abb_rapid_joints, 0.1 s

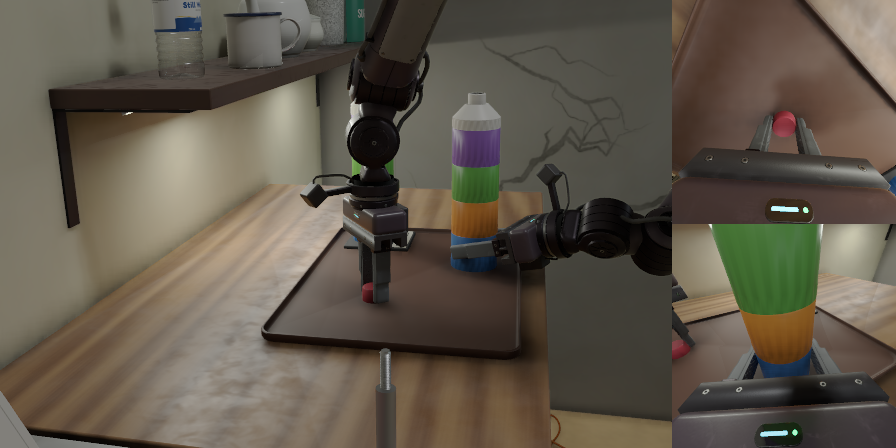R joints 24 3 -97 63 70 -35 -142, 498 60 36, 96 6 -28, 6 -100 0, 68. L joints 90 30 -136 74 -45 12 -160, 531 261 20, 0 0 -100, 87 -49 0, 32. Torso joints 791. Base. Camera -54 1026 393, 62 -73 -28, -77 -64 -3
T_ROB_R: MoveAbsJ [23.8,2.8,-96.5,63.3,69.9,-34.5,-141.7], vmax, fine, tool0;
T_ROB_R: g_MoveTo 67.7;
T_ROB_L: MoveAbsJ [90.1,29.8,-136.0,73.6,-45.1,11.7,-160.5], vmax, fine, tool0;
T_ROB_L: g_MoveTo 32.3;
Set_torso [790.7];
Set_base [0.0,0.0,0.0];

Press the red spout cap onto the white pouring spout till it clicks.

T_ROB_R: MoveAbsJ [23.8,2.8,-96.5,63.3,69.9,-34.5,-141.8], vmax, fine, tool0;
T_ROB_R: g_MoveTo 59.0;
T_ROB_L: MoveAbsJ [90.2,29.9,-136.0,73.8,-45.2,11.7,-160.5], vmax, fine, tool0;
T_ROB_L: g_MoveTo 22.6;
Set_base [0.0,-0.1,0.0];
